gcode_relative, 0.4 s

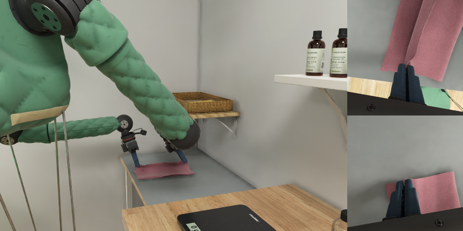R 872 -26 845, 35 -38 -86, -56 -82 14, 2. L 683 124 847, 14 -26 -96, -56 -82 14, 2. Base. Camera -360 -895 1360, 78 60 -18, 61 -80 0

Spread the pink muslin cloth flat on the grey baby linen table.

T1 G91 G1 X1.9 Y1.5 Z9.2 A-7.3 B3.3 C-0.3 S2.3
T2 G91 G1 X-0.2 Y2.7 Z8.4 A-7.0 B3.8 C0.2 S2.3
